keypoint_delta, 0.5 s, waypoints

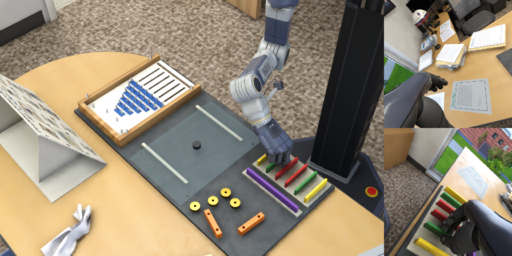R 197 1145 865, 2 100 -3, 68 -3 -74, 1, tips 15 39 124, 24 55 126, 6 55 125, -10 40 63, -21 39 57. L 497 777 638, 0 100 0, 58 0 82, 96, tips 15 12 123, 21 -106 124, 4 -106 125, -13 -107 122, -28 -104 102. Base. Camera 1189, -3 76 65, 100 4 0

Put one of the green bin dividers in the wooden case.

R496449503503500497497500504t502514495i498491497m500494497r500501495l500500496 L500500500 B500500500
